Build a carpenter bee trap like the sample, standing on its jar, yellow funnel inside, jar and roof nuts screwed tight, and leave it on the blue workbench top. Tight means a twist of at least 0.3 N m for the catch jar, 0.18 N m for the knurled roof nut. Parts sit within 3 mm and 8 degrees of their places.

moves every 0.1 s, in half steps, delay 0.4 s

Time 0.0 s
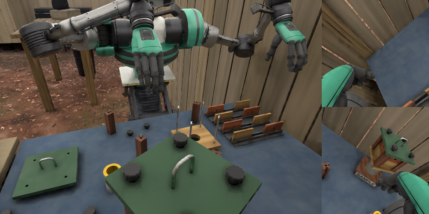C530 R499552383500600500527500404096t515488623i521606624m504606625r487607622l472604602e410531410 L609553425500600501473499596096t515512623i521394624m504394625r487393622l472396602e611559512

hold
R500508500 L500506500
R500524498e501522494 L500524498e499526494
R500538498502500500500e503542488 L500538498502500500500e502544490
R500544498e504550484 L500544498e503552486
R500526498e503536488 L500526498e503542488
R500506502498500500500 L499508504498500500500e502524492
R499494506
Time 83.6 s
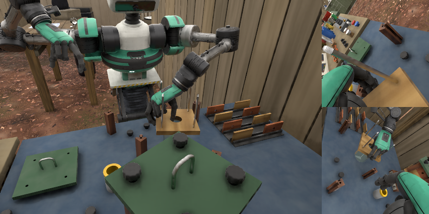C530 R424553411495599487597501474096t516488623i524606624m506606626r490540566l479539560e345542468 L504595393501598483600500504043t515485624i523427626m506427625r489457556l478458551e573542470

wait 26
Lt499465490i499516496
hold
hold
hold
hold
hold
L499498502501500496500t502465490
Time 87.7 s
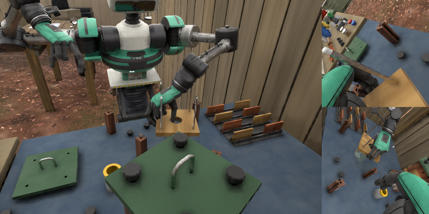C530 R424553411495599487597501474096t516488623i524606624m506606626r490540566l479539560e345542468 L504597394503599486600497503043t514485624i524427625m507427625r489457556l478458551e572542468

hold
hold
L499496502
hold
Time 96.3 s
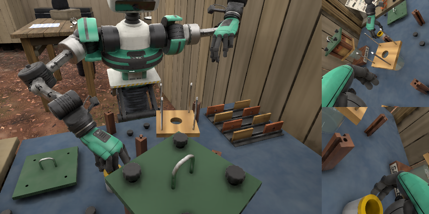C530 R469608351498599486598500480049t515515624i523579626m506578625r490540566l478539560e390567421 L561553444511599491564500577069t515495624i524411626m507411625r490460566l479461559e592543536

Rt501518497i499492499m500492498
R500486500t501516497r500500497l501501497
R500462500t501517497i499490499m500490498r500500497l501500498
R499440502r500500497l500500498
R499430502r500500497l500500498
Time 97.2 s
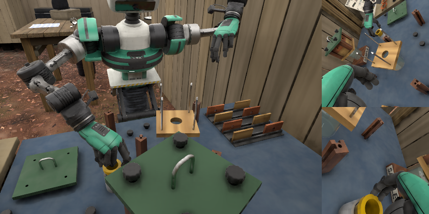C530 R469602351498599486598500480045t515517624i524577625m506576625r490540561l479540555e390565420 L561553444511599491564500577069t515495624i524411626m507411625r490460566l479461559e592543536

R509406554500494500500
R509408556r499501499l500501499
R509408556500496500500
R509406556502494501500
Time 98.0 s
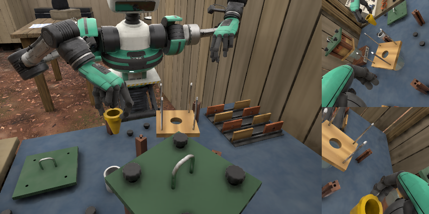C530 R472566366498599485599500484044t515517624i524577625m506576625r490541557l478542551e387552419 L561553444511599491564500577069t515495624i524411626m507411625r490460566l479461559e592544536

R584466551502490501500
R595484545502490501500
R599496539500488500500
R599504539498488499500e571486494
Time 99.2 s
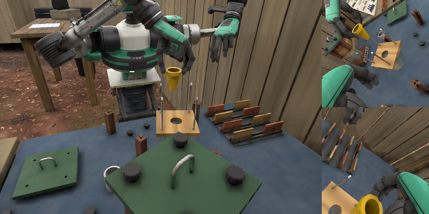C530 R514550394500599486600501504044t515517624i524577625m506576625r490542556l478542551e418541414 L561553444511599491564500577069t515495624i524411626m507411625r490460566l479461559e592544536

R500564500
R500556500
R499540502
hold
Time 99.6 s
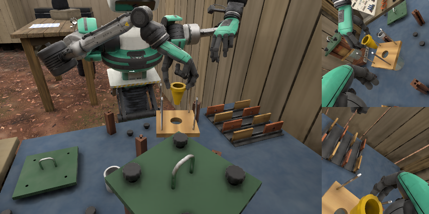C530 R517563395500599486600500504044t515517624i524577625m506576625r490542556l478542551e417548414 L561553444511599491564500577069t515495624i524411626m507411625r490460566l479461559e592543536

R500502500
hold
hold
R499516497
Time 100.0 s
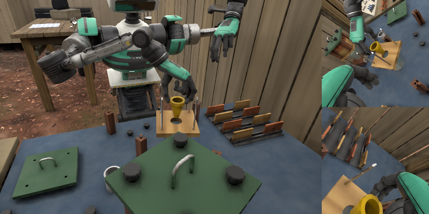C530 R517575395501599486600500504044t515517624i524577625m506576625r490542556l478542551e415554414 L561553444511599491564500577069t515495624i524411626m507411625r490460566l479461559e592543536

R499534496
R499544496
R501544498e491514501
R500542500
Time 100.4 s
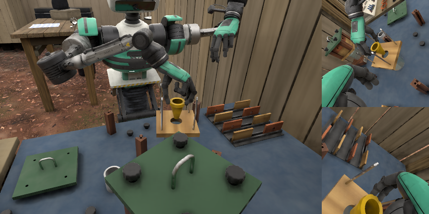C530 R517576395501599486600500504044t515517624i524577625m506576625r490542556l478542551e415555414 L561553444511599491564500577069t515495624i524411626m507411625r490460566l479461559e592543537

R499538502
R499522502
hold
R500500500
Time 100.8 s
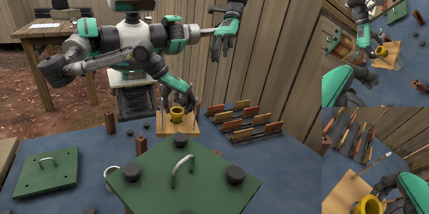C530 R517585394501599486600500504044t515517624i524577625m506576625r490542556l478542551e413558414 L561553444511599491564500577069t515495624i524411626m507411625r490460566l479461559e592543536

hold
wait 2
R500500500
R500504500
R499508502
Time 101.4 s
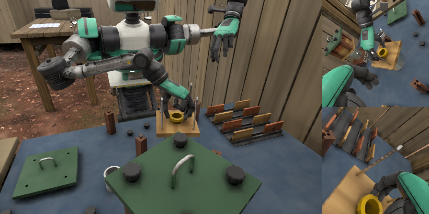C530 R517590395501599486600500504044t515517624i524577625m506576625r490542556l478542551e412560415 L561553444511599491564500577069t515495624i524411626m507411625r490460566l479461559e592543536

R500510500
R498510499
R498510499
R500508500
R500498500
hold
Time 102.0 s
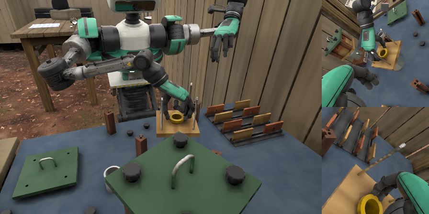C530 R517591395501599486600500504044t516517624i524577625m506576625r490542556l478542551e412561415 L561553444511599491564500577069t515495624i524411626m507411625r490460566l479461559e592543536

R500500500
hold
hold
hold
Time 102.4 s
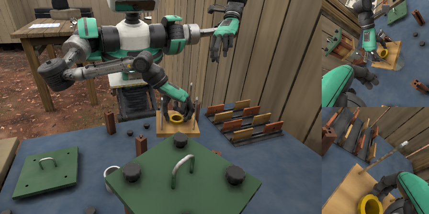C530 R517592395501599486600499504044t516517624i524577625m506576625r490542556l478542551e412562415 L561553444511599491564500577069t515495624i524411626m507411625r490460566l479461559e592543536

Rt500513498i499493499m500493498r500501500
Rt500504500i500498500m500498500
Rt500499500i500501500m500501500r500499500
Rt500499500i500502500r500499500
Rt500499500i500502500m500502500
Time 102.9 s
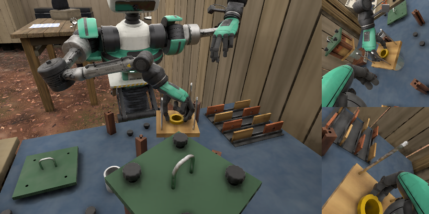C530 R517592395501599486600500504044t516517624i524577625m506576625r490542556l478542551e412562415 L561553444511599491564500577069t515495624i524411626m507411625r490460566l479461559e592543536

Rt500498500i500503500m500503500
Rt500495500i500506500m500506500r500500501l500499501
Rt500492500i500511500m500509500r500498503l500498504
Ri500511500r500499506l500499503
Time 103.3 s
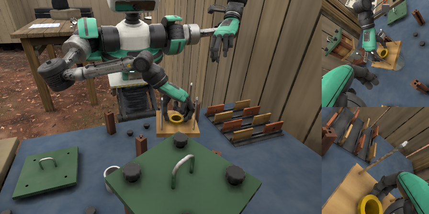C530 R517592395501599486600500504048t515515624i524578625m506578625r490542556l478542551e412562415 L561553444511599491564500577069t515495624i524411626m507411625r490460566l479461559e592543536

Ri500508500l501499505
R500494500t500504500i500498500m500496500r500500506l501499505
R500470500i500489500m500494500
R500442500t500505500i500489500r500500503
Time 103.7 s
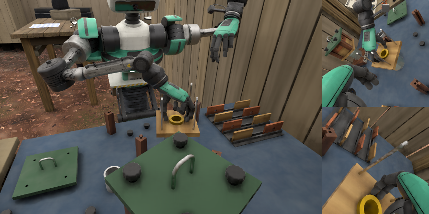C530 R517592395501599486600500504059t515510625i524584626m506584625r490541558l478540553e412562415 L561553444511599491564500577069t515495624i524411626m507411625r490460566l479461559e592543536

R499420502t500504500i500495500m500495500l500500501
R499412502t500504500i500495500m500495500
R500406500
R498406499500498500500t499500500i500499500m500499500
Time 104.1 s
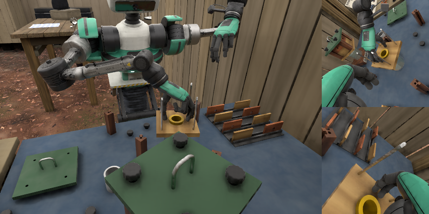C530 R517590395501599486600500504060t515510625i524586626m506584626r490540565l479539559e413561415 L561553444511599491564500577069t515495624i524411626m507411625r490460566l479461559e592543536

R487410496500494500500t500506499i500498499m500497499r500500499l500500499e509452499
R470416488500486500500t500501500i500499500m500500499r499500500l501500500
R445424475500476500500t500504500i500497500m500498500r500500499
R425432466500466500500t500499500i500501500m500501500r500500501
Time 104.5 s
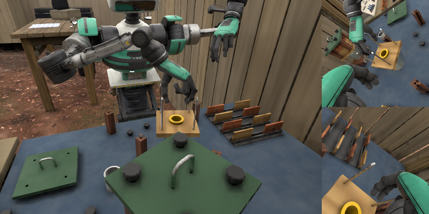C530 R517572394501599486600500504049t515514625i524578626m506578626r490540566l479539560e415553414 L561553444511599491564500577069t515495624i524411626m507411625r490460566l479461559e592543536

R416434468500458500500i500501500
R415438476500452500500m500501500
R422446488499446502500
R432462500499442502500
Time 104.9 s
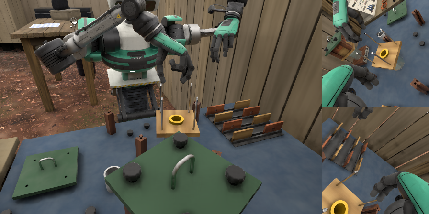C530 R511554392502599486599500514044t515517624i524576625m506577625r490540566l479539559e415545414 L561553444511599491564500577069t515495624i524411626m507411625r490460566l479461559e592543536

R448498504499444502500
R462536500499452502500e499512497
R480574489501470503500e488532498
R494600479
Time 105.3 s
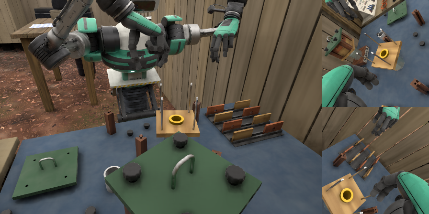C530 R493541387507599487588500547046t515516624i524577625m506577625r490540566l479539560e412540414 L561553444511599491564500577069t515495624i524411626m507411625r490460566l479461559e592543536

R504610476
R506610475
R506608477
R506606477
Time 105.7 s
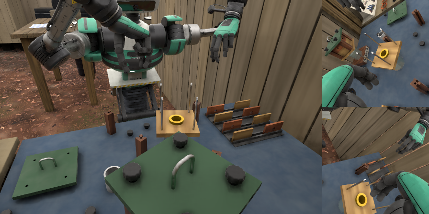C530 R485546387511599490568500573046t515516624i524577625m506577625r490540566l479539560e412543414 L561553444511599491564500577069t515495624i524411626m507411625r490460566l479461559e592544536

R506602477e496536505
R507596479
R503578486
R501558496
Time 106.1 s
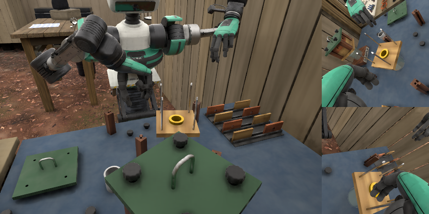C530 R486570382510599491567500574046t515516624i524577625m506577625r490540566l479539560e410555414 L561553444511599491564500577069t515495624i524411626m507411625r490460566l479461559e592544536

R500530500
hold
R500498500
hold
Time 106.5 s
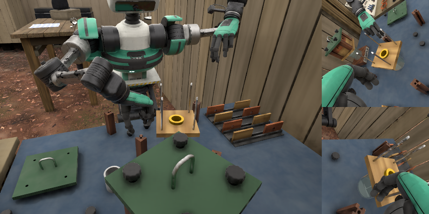C530 R487589378510599491567500574046t515516624i524577625m506577625r490540566l479539560e410562415 L561553444511599491564500577069t515495624i524411626m507411625r490460566l479461559e592544536

R500502500
R499518502500498500500
R501534503
R501542503500498500500
R500538500
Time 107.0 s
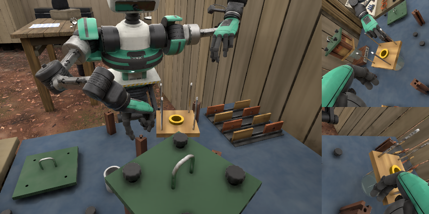C530 R487594377510599491568500574046t515516624i524577625m506577625r490540566l479539560e409564416 L561553444511599491564500577069t515495624i524411626m507411625r490460566l479461559e592544536

R500524500
hold
hold
hold
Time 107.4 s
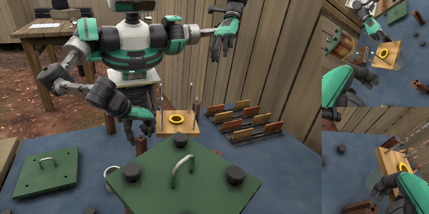C530 R487601378510599491566500575046t515516624i524577625m506577625r490540566l479539560e409567416 L561553444511599491564500577069t515495624i524411626m507411625r490460566l479461559e592544536

Rt500505500i500495500m500496500
hold
Rt500505500i500495500m500496500
Rt500504500i500495500m500496500
Rt500504500i500495500m500496500
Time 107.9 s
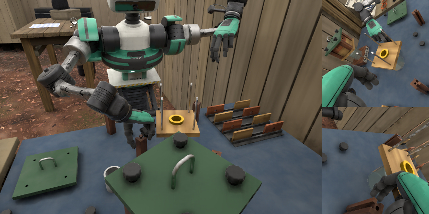C530 R487603378510599491566500575046t515516624i524577625m506577625r490540566l479539560e409568417 L561553444511599491564500577069t515495624i524411626m507411625r490460566l479461559e592544536

Ri500495500m500496500
Rt500504500i500495500m500496500
Rt500504500i500495500m500496500
Rt500504500i500497500m500496500
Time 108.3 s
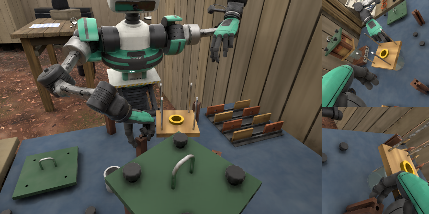C530 R487603377511599491566500575033t515522624i524570625m506571625r490540566l479539560e409568417 L561553444511599491564500577069t515495624i524411626m507411625r490460566l479461559e592544536

Rt500499500i499500500m500496500
Rt500503499i499497499m500499500r500500499
Rt501508498i499495499m500499499r500500498l500500499
Rt501513497i500494498m500497498r500500497l500500497
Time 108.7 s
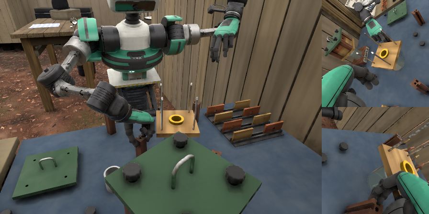C530 R487603377511599491566500575026t515525624i524565626m506567625r490540566l479539560e409568417 L561553444511599491564500577069t515495624i524411626m507411625r490460566l479461559e592544536

Rt501513497i500494498m500496498r500500497
R499486502i499493498r500500497l501500497
R499462502r500500497
R500436500r500500497l501501498
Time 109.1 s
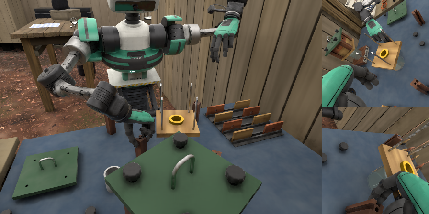C530 R487603377511599491566500575025t515526624i523565626m506566625r490540565l479539559e409568417 L561553444511599491564500577069t515495624i524411626m507411625r490460566l479461559e592544536

R500418500r500500497l500500498e505460491
R500406500e508452490
R499398502r500501497l500500498e511450491
R499398502
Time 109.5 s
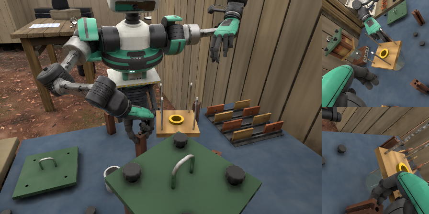C530 R487598378511599491566500575024t515526624i524565625m506566625r490540561l479539555e409567416 L561553444511599491564500577069t515495624i524411626m507411625r490460566l479461559e592544536

R500396500
R500398500r499501499l500501499
R500398500
R504398501
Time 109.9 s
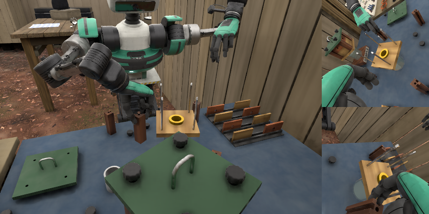C530 R487578378511599491566500575024t515526624i524565625m506566625r490540558l479539553e411558414 L561553444511599491564500577069t515495624i524411626m507411625r490460566l479461559e592544536

R509398503r500501499l500501499
R517412506500510500500e528438511
R523436508500530500500
R527460509500546500500
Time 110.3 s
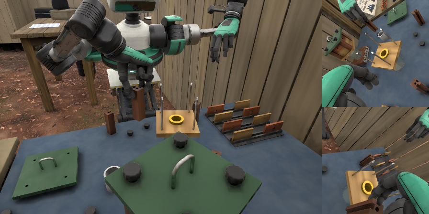C530 R487556377511599491566500575024t515526624i524565625m506566625r490541557l479540552e416546414 L561553444511599491564500577069t515495624i524411626m507411625r490460566l479461559e592544536

R529478508500554500500
R533490509500556500500
R537496510498556499500
R535500510498556499500
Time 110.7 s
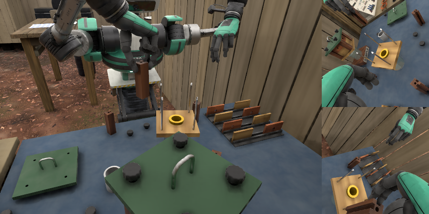C530 R492540379509599490577500564024t515526624i524565625m506566625r490542556l478541551e422534415 L561553444511599491564500577069t515495624i524411626m507411625r490460566l479461559e592543536

R528502510501554498500
R525508508501542498500
R523514506500524500500
R518514504500510500500e497500501
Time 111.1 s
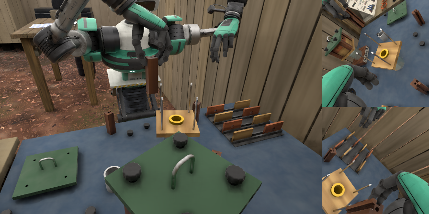C530 R499538380503599486596501528024t515526624i524565625m506566625r490542556l478541551e418535415 L561553444511599491564500577069t515495624i524411626m507411625r490460566l479461559e592544536

R508508503
hold
hold
Rt502511498m499495499r500501499
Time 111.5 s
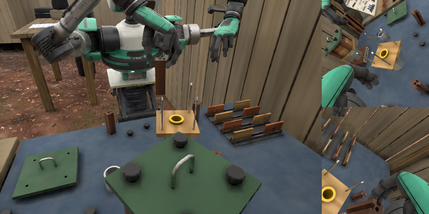C530 R504540382500599486600501503024t515526624i524565625m506566625r490542556l478541551e416536415 L561553444511599491564500577069t515495624i524411626m507411625r490460566l479461559e592544536

R500500500
R502506501500502500500
R503510499500506500500
hold
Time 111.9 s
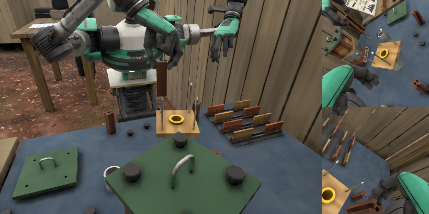C530 R504540382500599486600500502024t515526624i524565625m506566625r490542556l478541551e416536415 L561553444511599491564500577069t515495624i524411626m507411625r490460566l479461559e592543536

hold
hold
R502500501497498501500
R502502501497496503500
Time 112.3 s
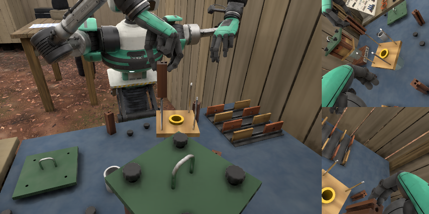C530 R505542382500599486600500500024t515526624i524565625m506565625r490543556l478541551e415537414 L561553444511599491564500577069t515495624i524411626m507411625r490460566l479461559e592543536

R502500501
hold
hold
hold
R500500500500498500500
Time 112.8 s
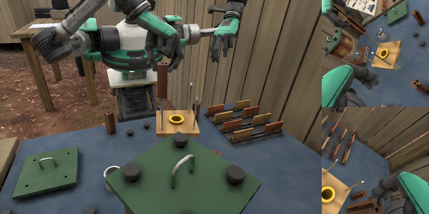C530 R505542381499599485600501501024t516526624i524565625m506565625r490543556l478541551e416536414 L561553444511599491564500577069t515495624i524411626m507411625r490460566l479461559e592543536

hold
R499502502499498502500
R499504502
R499508502
R500510500
